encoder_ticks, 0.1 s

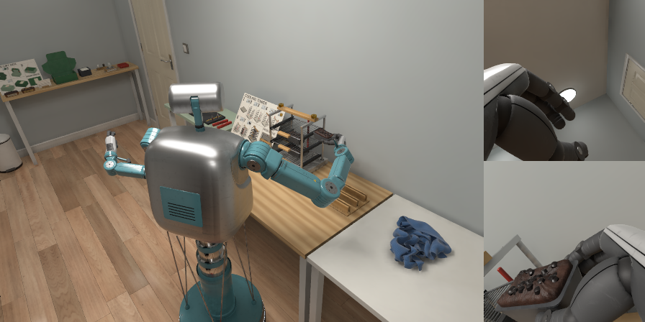R joints 19 56 -4 85 115 -26 23, 596 -411 1031, 52 83 -19, 85 -52 2, 44, tips 16 15 124, 20 76 125, 4 73 125. L joints 33 14 101 92 87 -68 -87, 298 724 1035, 81 56 -18, -12 -14 -98, 28, tips 15 -25 124, 21 -68 125, 4 -68 125. Torso joints 306. Base. Camera -957 -663 1871, 77 37 -52, 39 -92 -8
2261,2682,2005,3017,3352,1747,2306,44,16,15,124,20,76,125,4,73,125,2428,2208,3192,3094,3034,1276,1056,28,15,-25,124,21,-68,125,4,-68,125,306,0,0,2048

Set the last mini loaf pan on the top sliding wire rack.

2381,2692,1942,2942,3350,1641,2319,30,18,46,116,21,56,120,4,63,123,2427,2208,3192,3094,3035,1275,1056,28,15,-25,124,21,-68,125,4,-68,125,306,0,0,2048
